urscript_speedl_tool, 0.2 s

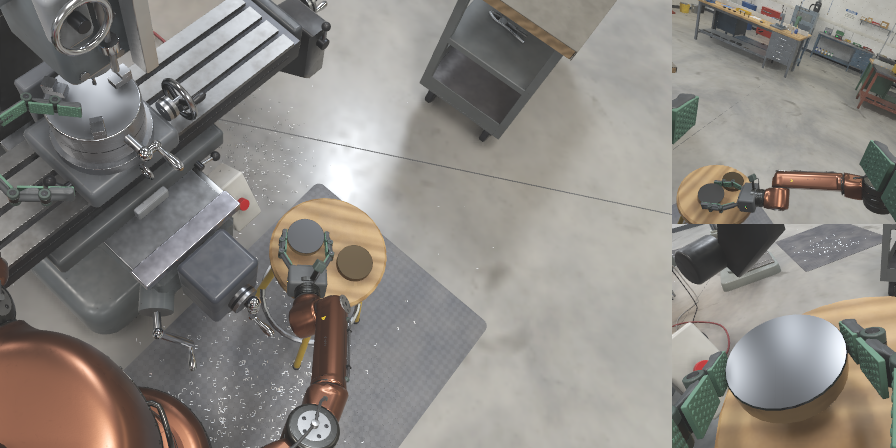R 154 1485 608, 0 36 93, 100 0 0, 99. L -260 846 465, 99 14 10, 10 -6 -99, 138. Camera 2225, 14 91 40, 99 -16 0

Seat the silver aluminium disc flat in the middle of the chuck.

speedl(in_tool([0.222, -0.049, -0.036, -0.15, 0.00, 0.04]), a=5) # right
rq_move(89) # right
speedl(in_tool([0.000, 0.000, 0.000, 0.00, 0.00, 0.00]), a=5) # left
rq_move(0) # left
